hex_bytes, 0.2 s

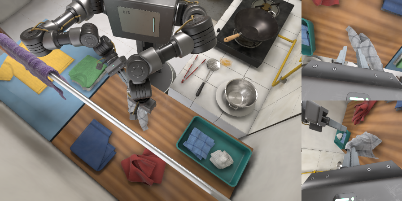R -115 778 409, 55 46 -70, -73 67 -14, 2. L -41 783 278, 0 100 -1, -83 1 56, 30. Base. Camera 1751, -1 93 38, 100 1 0

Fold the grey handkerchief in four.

8457987907E17F88E9FFF7CB79E7C37B788B860BA9800800800
